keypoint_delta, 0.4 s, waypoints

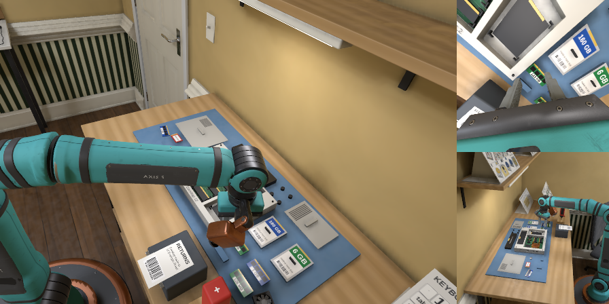R 77 660 432, 0 100 1, 100 0 8, 47. Base. Camera 743, 6 67 74, 100 -8 0

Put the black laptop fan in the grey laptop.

R571507338496499480504500515
